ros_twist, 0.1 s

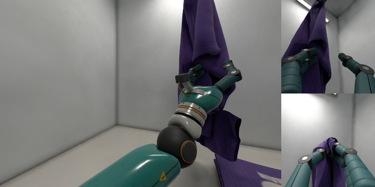R 582 -129 779, 73 -66 18, -67 -74 0, 0, tips 0 -4 146, 12 4 147, -12 3 147. L 496 -138 378, 45 -50 74, -75 -66 1, 50, tips 0 34 146, 12 -33 147, -12 -33 147. Base. Head 10 0. Camera 197 16 308, 99 17 0, 17 -99 0

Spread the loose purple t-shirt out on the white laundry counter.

right_twist: {linear: {x: 0.000, y: 0.000, z: 0.000}, angular: {x: 0.00, y: 0.00, z: 0.00}}
right_gripper: {position: 0.000}
right_thumb: {thumb_x: 0.000, thumb_y: 0.000, thumb_z: 0.000}
right_index: {index_x: 0.000, index_y: 0.000, index_z: 0.000}
right_middle: {middle_x: 0.000, middle_y: 0.000, middle_z: 0.000}
left_twist: {linear: {x: 0.028, y: -0.018, z: 0.035}, angular: {x: 0.00, y: 0.00, z: 0.00}}
left_gripper: {position: 0.049}
left_thumb: {thumb_x: 0.000, thumb_y: 0.000, thumb_z: 0.000}
left_index: {index_x: 0.000, index_y: 0.000, index_z: 0.000}
left_middle: {middle_x: 0.000, middle_y: 0.000, middle_z: 0.000}
cmd_vel: {linear: {x: 0.000, y: 0.000}, angular: {z: 0.00}}
head: {pan: 0.00, tilt: 0.00}
